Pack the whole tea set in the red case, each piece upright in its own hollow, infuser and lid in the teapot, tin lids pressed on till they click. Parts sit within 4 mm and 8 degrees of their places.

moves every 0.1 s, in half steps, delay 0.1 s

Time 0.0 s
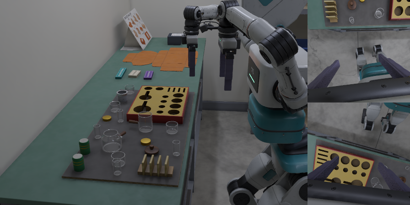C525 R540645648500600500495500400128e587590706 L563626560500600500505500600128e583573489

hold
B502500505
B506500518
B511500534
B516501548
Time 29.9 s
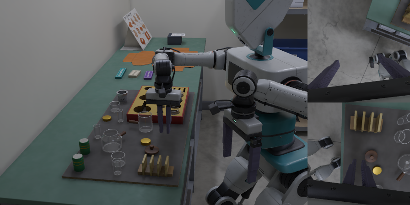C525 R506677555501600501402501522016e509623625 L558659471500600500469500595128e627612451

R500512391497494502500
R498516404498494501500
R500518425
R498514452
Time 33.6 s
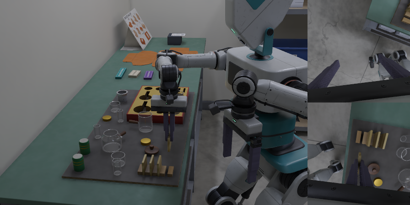C525 R510677553499600499401499515007e509623627 L558659471500600500469500595128e627612451

R517484605e493474604
R517486605e500470602
R519488604
R517488605
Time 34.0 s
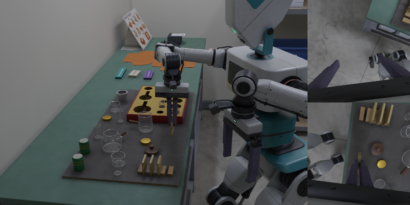C525 R514673576499600499401499515007e509619650 L558659471500600500469500595128e627611451

R517488605
R517488605502502499500
R517490605
R517490605
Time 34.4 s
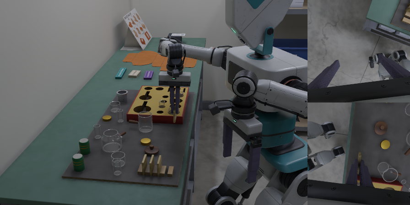C525 R519671602499600499401499516007e515620673 L558659471500600500469500595128e627611451

R517490605
R517492605
R517496605
R518500607
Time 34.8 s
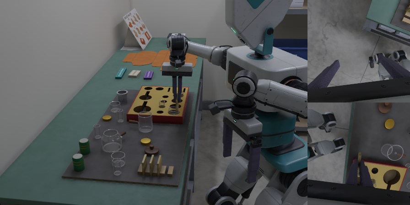C525 R522669623499600499401499516007e530623695 L558659471500600500469500595128e627611451

R518500607
R517502605
R517502605
R517502605
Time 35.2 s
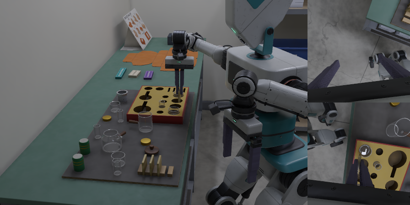C525 R526669646499600499401500516007e555627712 L558659471500600500469500595128e627611451

R517504605
R517504605e614516527
R517504605502502499500e611510515
R517506605e612488505 Le500500500
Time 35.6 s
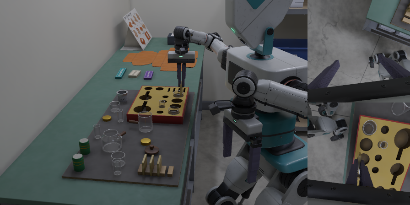C525 R531670673500600499401500517007e582630718 L558659471500600500469500595128e627611451

R517506605e610464494
R516506604e600454486
R516510601e586446479
R514518586e563454479
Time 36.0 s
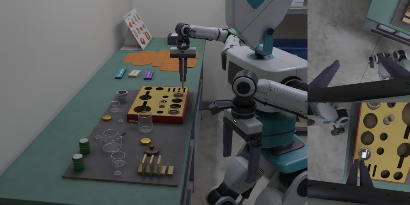C525 R535672693500600499401501517007e605620715 L558659471500600500469500595128e627611451

R509526563
R504526533
R502520511
R500514500
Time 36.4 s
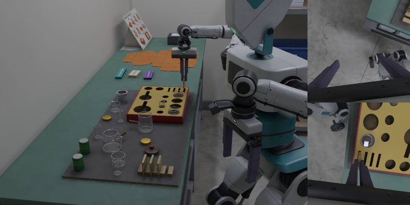C525 R536677702500600499401500517007e610618713 L558659471500600500469500595128e627611451

R499512498
R499510498
R500506500
R500502500
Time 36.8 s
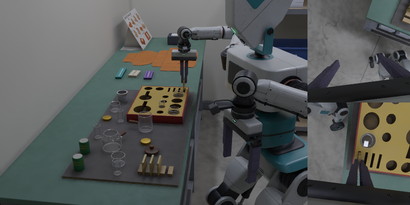C525 R536680702500600500401500517007e610618713 L558659471500600500469500595128e627611451

hold
hold
R500506500
R500512500
R500516500
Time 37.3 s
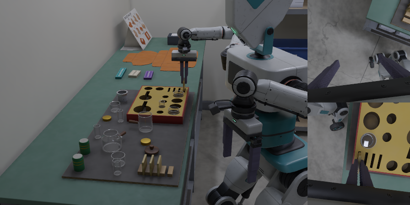C525 R536681702500600500401500517007e610618713 L558659471500600500469500595128e627611451

R500518500
R500528500
R502538499
R500530500
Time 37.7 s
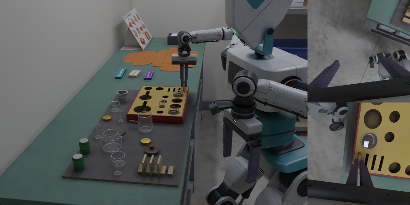C525 R536687702500600500401500517007e610618713 L558659471500600500469500595128e627611451

R500516500
R500508500
hold
hold
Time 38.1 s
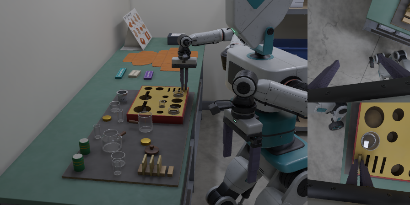C525 R536689702500600500401500517007e610618713 L558659471500600500469500595128e627611451

R500502500500500500507
hold
hold
hold
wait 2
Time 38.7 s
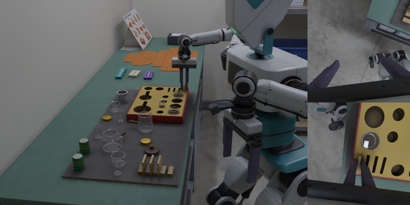C525 R536690702500600500401500517014e610618713 L558659471500600500469500595128e627611451

R500486500e503506501
R500464500e500504500
R496452490e489500502
R490456473
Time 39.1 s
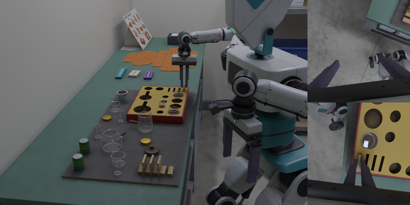C525 R536683701500600500401500517014e610619713 L558659471500600500469500595128e627611451

R480468449
R470480422
R465488404
R465492399
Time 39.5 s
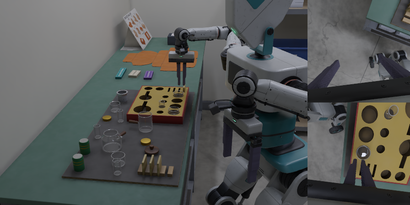C525 R529677682500600501401500517014e597618716 L558659471500600500469500595128e627611451

R466496398498500501503
R469496399
R469496399
R468498397
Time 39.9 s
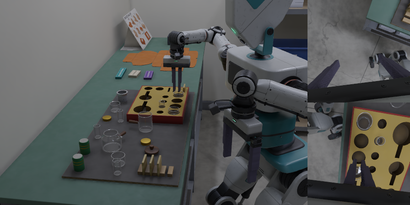C525 R521676659500600500401500517017e572623717 L558659471500600500469500595128e627611451

R471498398
R471498398
R472500397e376538432
R474500396e388524420
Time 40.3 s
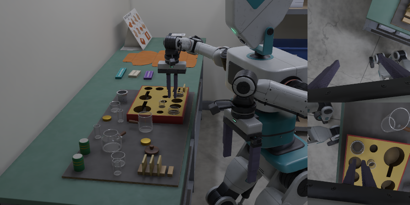C525 R516676639500600500402500517017e542633705 L558659471500600500469500595128e627611451

R474498396e403504417
R477500396e419488421
R480500397497498499500e431470421
R479500395e441462419 Le500502500
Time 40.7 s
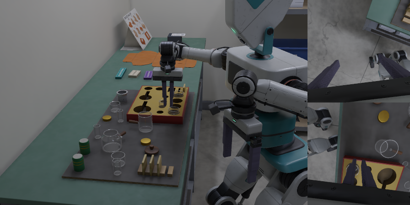C525 R510676616500600500401500517017e523631686 L558659471500600500469500595128e627611451

R479500395498500501500e448470414
R481502396e455482410
R483504395e464476409
R483504395e472476407
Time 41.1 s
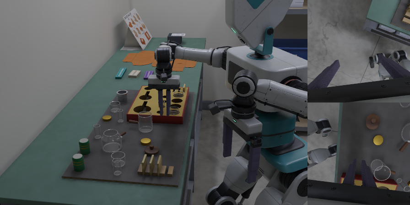C525 R506676593500600501401500517017e512624665 L558659471500600500469500595128e627611451

R485502394
R486504393
R488504394
R488504394
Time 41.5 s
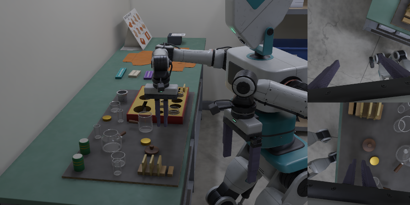C525 R503677569500600501401500517017e508622642 L558659471500600500469500595128e627611451

R488506394
R489508393
R491510392
R492510394498498501500
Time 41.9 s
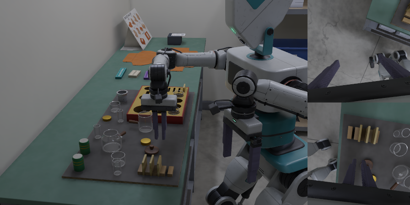C525 R500678545500600501401500517017e511622618 L558659471500600500469500595128e627611451

R493512407
R494516428
R496514453
R496508479
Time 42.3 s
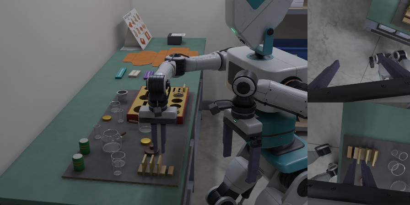C525 R499681529500600501401500516017e519622600 L558659471500600500469500595128e627611451

hold
hold
hold
R501518497
